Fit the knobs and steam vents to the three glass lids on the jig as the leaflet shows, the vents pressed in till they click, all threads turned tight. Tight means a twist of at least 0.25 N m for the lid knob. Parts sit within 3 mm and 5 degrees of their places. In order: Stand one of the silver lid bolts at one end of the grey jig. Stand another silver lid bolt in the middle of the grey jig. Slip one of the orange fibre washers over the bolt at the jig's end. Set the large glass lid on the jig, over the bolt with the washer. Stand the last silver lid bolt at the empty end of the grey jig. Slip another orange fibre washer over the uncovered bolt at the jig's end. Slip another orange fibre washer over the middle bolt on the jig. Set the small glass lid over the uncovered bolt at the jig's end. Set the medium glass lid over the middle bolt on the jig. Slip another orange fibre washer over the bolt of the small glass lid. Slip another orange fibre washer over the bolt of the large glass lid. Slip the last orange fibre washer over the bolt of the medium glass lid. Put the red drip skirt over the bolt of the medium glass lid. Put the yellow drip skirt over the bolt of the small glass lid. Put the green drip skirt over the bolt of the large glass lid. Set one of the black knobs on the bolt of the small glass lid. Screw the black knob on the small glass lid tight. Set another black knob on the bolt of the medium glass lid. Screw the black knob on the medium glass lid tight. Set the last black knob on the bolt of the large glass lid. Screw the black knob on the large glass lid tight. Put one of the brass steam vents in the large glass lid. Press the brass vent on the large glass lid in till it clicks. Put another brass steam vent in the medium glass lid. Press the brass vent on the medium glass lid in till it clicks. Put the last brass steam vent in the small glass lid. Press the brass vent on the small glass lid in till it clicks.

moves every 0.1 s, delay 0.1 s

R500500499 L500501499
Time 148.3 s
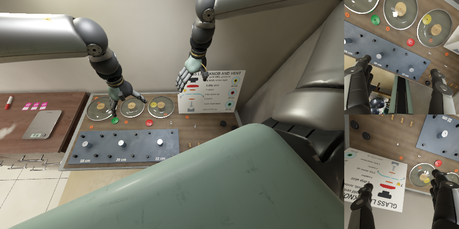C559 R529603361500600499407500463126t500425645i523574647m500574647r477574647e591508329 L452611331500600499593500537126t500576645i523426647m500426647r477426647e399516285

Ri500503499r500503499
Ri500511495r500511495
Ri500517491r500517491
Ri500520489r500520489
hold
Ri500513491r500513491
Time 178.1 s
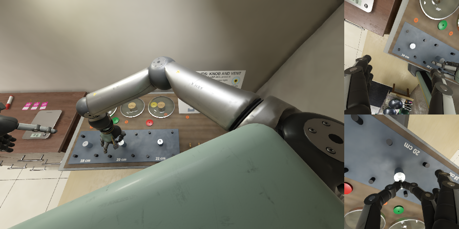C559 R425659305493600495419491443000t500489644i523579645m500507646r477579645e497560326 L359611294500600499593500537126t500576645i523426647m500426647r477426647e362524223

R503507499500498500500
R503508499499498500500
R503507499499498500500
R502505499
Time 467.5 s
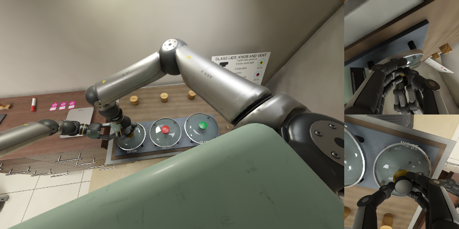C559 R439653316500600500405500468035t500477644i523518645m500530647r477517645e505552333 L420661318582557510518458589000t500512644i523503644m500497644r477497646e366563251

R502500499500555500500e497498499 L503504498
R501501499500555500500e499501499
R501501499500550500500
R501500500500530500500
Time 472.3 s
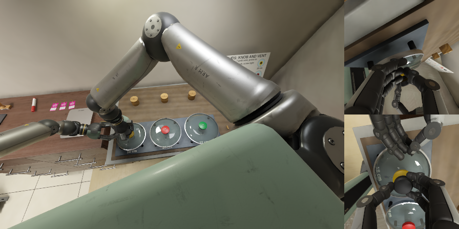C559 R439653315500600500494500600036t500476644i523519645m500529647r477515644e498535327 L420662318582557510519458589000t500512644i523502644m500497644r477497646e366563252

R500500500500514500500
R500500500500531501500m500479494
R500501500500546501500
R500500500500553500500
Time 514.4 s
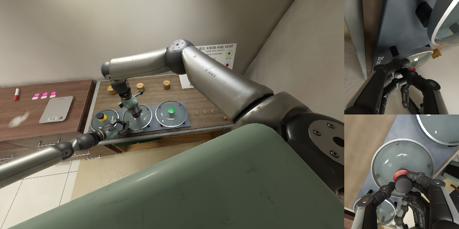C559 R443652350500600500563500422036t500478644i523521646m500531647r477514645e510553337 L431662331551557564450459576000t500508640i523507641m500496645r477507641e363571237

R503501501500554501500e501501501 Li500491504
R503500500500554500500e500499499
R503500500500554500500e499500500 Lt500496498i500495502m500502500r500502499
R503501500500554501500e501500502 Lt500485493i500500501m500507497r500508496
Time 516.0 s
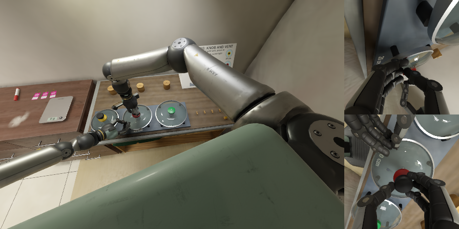C558 R444652349500600500442500581036t500478644i523520646m500531647r477515645e512554338 L431662331551558564450459576000t500511641i523506641m500497645r477500645e363571237

Lt500491496i500499501m500506498r500501500
Lt500499500i500495503m500503500r500495503
Rt500512496i500494499m500487497r500497499 L502504500t500505502i500491504m500500501r500491505
Rt500502500i500499500m500498500r500499500 Lt500508502i500491504m500498502r500492504
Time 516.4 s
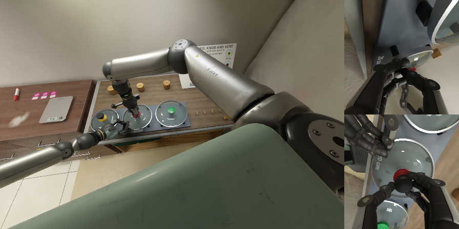C559 R444652349500600500448500585036t500478644i523520646m500531647r477515645e512554338 L431662331551557564450459576000t500508640i523506642m500496645r477506642e363571237

R501501500500499500500t500499500i500501500m500501500r500501500 Lm500497502
hold
R501501500500498500500t500500499i500501500m500501500r500502500 Lt500495498i500496502m500502500r500502499
R501501501500495500500t500500499i500501500m500501500r500502500 Lt500484493i500501500m500507497r500507496
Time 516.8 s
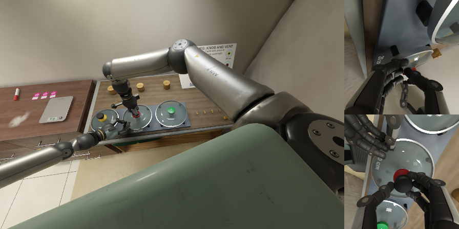C558 R444652349500600500447500585039t500475645i523522646m500532647r477515645e512554338 L431662331551557564450459576001t500515642i523505642m500496645r477499646e363571237

R502501501500486500500t500497500i500505500m500504500r500505500 L502503501t500478489i500504498m500511495r500511494
R502501501500467500500t500492500i500510500m500506500r500514501 L501503501t500482491i500502499m500509496r500508495
R501500501500452500500t500490500i500510500m500504499r500514501e495483498 Lt500491496i500499501m500506498r500501500
R501500501501446500500t500493500i500506500m500501499r500511501 Lt500499500i500494503m500503500r500495503
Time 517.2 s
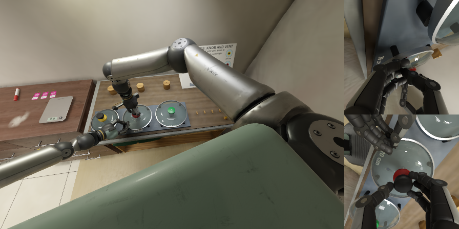C559 R444652350500600500427500568045t500473644i523526646m500535647r477520645e512553338 L431662331551557564450459576000t500507640i523508641m500496645r477507641e363571237

R501500501501445500500t500497501 Lt500505502i500491505m500500501r500491505
R501501500500445499500m500498500 L502504500t500508503i500491504m500498502r500492504
R500501501500446499500m500497500 Li500492504m500497502
R500501501500446500500m500497500
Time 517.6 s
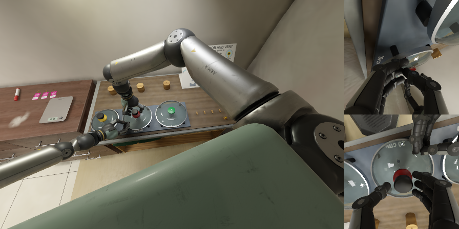C558 R444653350500600501400500493052t500466645i523532646m500536646r477531646e509546336 L431662331551557564450459576000t500511642i523505642m500496645r477501645e363571237

R500501501500446500500m500497500 Lt500495498i500496502m500502500r500502499
R500500501500445500500m500497500e497495498 Lt500484492i500501500m500507497r500507496
R499500500500446500500e499500500 L502503501t500477488i500504498m500511495r500511494
R499501500500445500500e499502500 Lt500482491i500502499m500509496r500508496
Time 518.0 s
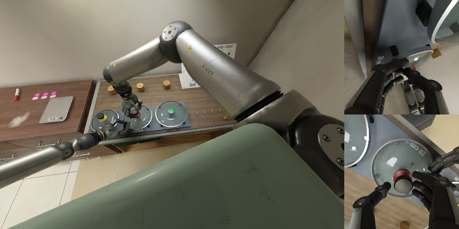C558 R444653351500600500437500422049t500467645i523532646m500533646r477531646e507543335 L431663331551557564450459576000t500511642i523506642m500498645r477501645e363571237

R500501500501445500500e498501498 L502503500t500491496i500499501m500506498r500501500
R500500499501446500500e498500498 L502504500t500499499i500494503m500503500r500495503
R500500499501446499500e497501498 Lt500505502i500491505m500499502r500491505
R500501499501446499500e497500498 Lt500507502i500491504m500497502r500492504
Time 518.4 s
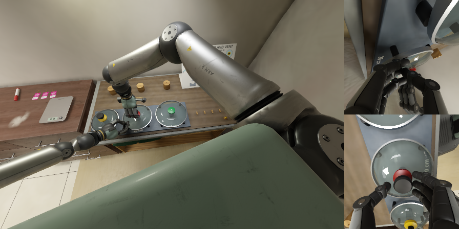C559 R443652350500600500514500401048t500467645i523532646m500532646r477531646e507542335 L431662332551557564450459576000t500508641i523506642m500496645r477506642e363571237

R500501498500445500500e499500499 Lt500506502
R501501498500445500500e501499501
R502501499500445500500e501499501 L502503500t500495498i500496502m500501500r500502499
R502501498500445500500e500499500 Lt500484493i500501500m500507498r500507496
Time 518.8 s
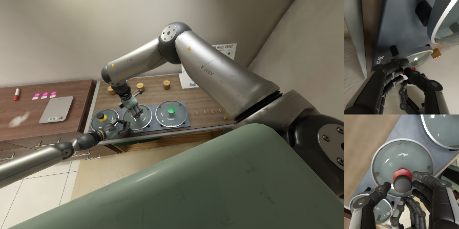C558 R443652350500600501582500443047t500467645i523532646m500532646r477531646e506543335 L431662332551557564450459576001t500515643i523505642m500496645r477499646e363571237

R501500498500446500500e500499500 L502504500t500478488i500504498m500511495r500511494
R501501499501446500500e500499500 Lt500482491i500503499m500510496r500508496
R502501498501445499500e500501500 Lt500491496i500499501m500506498r500501500
R503500499501445499500e500498500 Lt500498499i500495503m500503500r500495503
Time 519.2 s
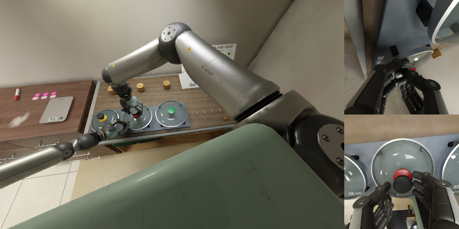C559 R443653349500600500598500521047t500467645i523532646m500532646r477531646e506543335 L431663331551557564450459576000t500508640i523508641m500497645r477507641e363571237

R503501499500445500500t500504499i500498500m500497500r500498500e501496501 Lt500505502i500491504m500499501r500492504
R503500500500446500500t500507499i500494500m500494500r500494500 Lt500508502i500491504m500497502r500492504
R503501500500454500500t500510499i500491500m500491500r500491500 L502504501
R501501499500474500500t500501500i500497501m500499500r500497501 Lt500502501i500493504m500499502r500498501
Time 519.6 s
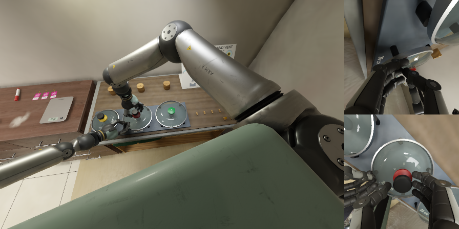C559 R444653349500600501551499586043t500469645i523530646m500530647r477529646e506541334 L431663331551557564450459576000t500511642i523505642m500496645r477501645e363571237

Rt500505499i500500499m500497499r500500499 Lt500490496i500498502m500504499r500504498
Rt500512496i500498499m500492498r500497499 Lt500480491i500502499m500510496r500510495
Rt500521492i500492497m500487496r500492497 L502503501t500479489i500503498m500510495r500510494
Rt500519493 Lt500488494i500501500m500507497r500505497
